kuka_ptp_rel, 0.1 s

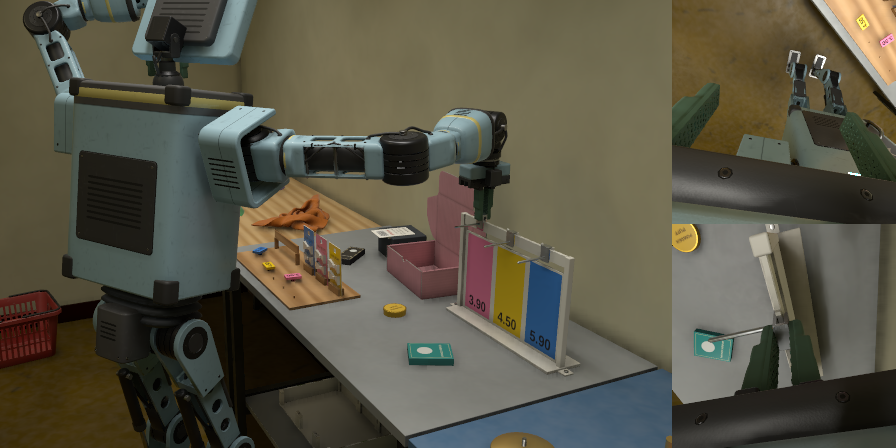R joints 116 83 -101 79 91 -95 -62, 387 -628 264, 0 0 -100, 85 -53 1, 12. L joints 2 137 51 109 -33 101 -130, 269 247 558, 0 0 -100, 0 -100 0, 110. Torso joints 508. Base. Camera -1227 -1265 747, 80 52 -28, 54 -84 0

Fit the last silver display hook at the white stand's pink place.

R: PTP_REL {A1 -0.37, A2 0.11, A3 -0.08, A4 0.13, A5 0.02, A6 0.47, A7 0.02}
R: GRIP(0.5)
L: PTP_REL {A1 0.05, A2 -0.03, A3 0.01, A4 0.04, A5 0.02, A6 0.01, A7 0.03}
